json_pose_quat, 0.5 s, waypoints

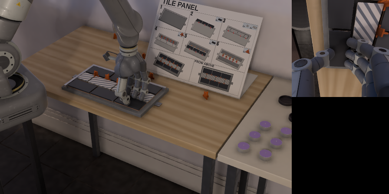R 473 -52 44, 0 0 -100, 93 37 0, 25, tips 0 -26 176, 30 23 178, 0 23 178, -30 22 178. Base. Camera -239 -1129 906, 49 67 -56, 80 -60 -2
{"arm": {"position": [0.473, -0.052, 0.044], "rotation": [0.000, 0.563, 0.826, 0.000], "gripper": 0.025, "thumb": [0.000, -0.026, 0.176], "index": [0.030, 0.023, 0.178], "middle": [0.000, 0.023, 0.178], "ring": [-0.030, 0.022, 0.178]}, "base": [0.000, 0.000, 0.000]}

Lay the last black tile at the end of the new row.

{"arm": {"position": [0.473, -0.052, 0.045], "rotation": [0.001, 0.563, 0.826, -0.001], "gripper": 0.035, "thumb": [0.000, -0.030, 0.176], "index": [0.030, 0.028, 0.178], "middle": [0.000, 0.028, 0.178], "ring": [-0.030, 0.029, 0.178]}}
